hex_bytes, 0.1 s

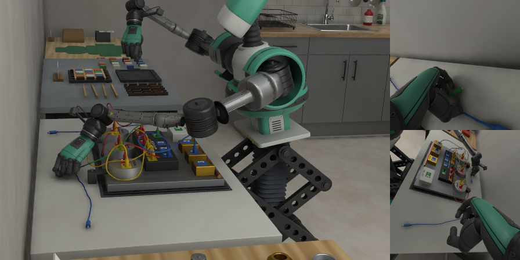R -207 417 2306, 10 98 18, -12 19 -97, 11, tips 17 28 106, 17 66 107, 6 44 74, -10 40 66, -21 39 60. L -375 684 1726, -18 98 12, 55 0 83, 11, tips 17 -29 106, 17 -66 108, 6 -43 74, -10 -41 66, -21 -39 60. Base. Camera 680, 1 29 96, 100 -4 0

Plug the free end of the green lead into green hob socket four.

800800800800800800E16800800800800800800800800800800800800800800800800800800800800800F57800800800800800800800800800800800800800800800800800800
